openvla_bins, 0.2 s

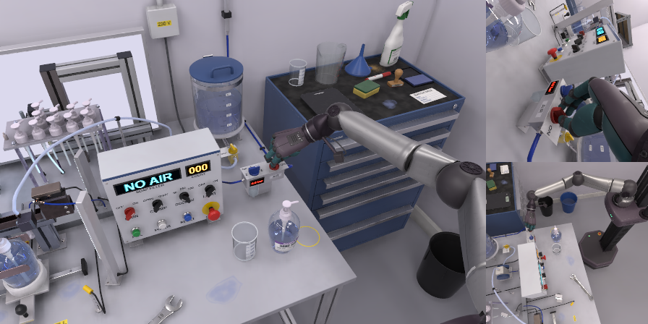R 99 -3 1110, -33 41 85, -88 20 -43, 5, tips 15 37 124, 25 57 126, 6 56 125, -10 43 56, -22 42 51. Camera 1756, 0 -74 -67

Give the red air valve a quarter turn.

130 123 122 129 134 136 32 128 124 128 128 132 128 128 131 128 128 128 128 128 128 128
